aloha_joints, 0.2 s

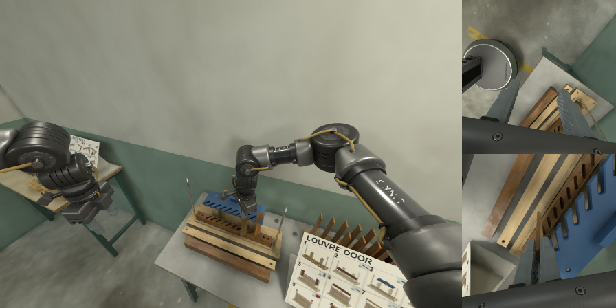R joints 95 12 -113 91 -68 4 61, 529 -105 253, 0 0 -100, 95 31 0, 6. L joints 118 49 -119 118 -76 13 -119, 460 350 384, 0 0 -100, 100 -9 0, 52. Torso joints 938. Base. Camera 138 -10 833, 82 -9 -56, -11 -99 0
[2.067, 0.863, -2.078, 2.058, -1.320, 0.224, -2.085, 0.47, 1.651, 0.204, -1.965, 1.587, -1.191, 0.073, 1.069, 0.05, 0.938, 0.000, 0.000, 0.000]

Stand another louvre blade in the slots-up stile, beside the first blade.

[2.068, 0.861, -2.077, 2.060, -1.320, 0.224, -2.083, 0.47, 1.652, 0.214, -1.968, 1.585, -1.189, 0.074, 1.056, 0.00, 0.938, 0.000, 0.000, 0.000]
